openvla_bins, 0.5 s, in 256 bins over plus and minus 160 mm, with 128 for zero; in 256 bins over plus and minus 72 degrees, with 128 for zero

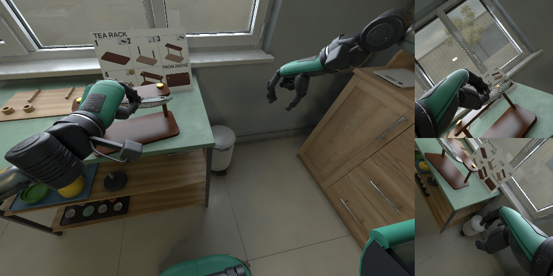R 206 -102 454, -3 66 75, -64 -59 49, 35, tips 14 22 125, 24 71 126, 6 71 126, -10 40 66, -21 39 59. L -185 -85 408, 4 -8 100, -8 99 8, 0, tips 16 -41 123, 23 -53 125, 6 -52 125, -10 -43 56, -22 -42 51. Base. Head -11 41. Camera 495, 2 -67 -75

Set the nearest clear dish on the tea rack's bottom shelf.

128 128 128 128 128 128 93 128 128 128 128 128 128 128 128 128 128 128 128 128 128 128 88 189 172 128 121 120 0 128 128 128 128 128 128 128 128 128 128 128 128 128 128 128 128 128 128 128 128
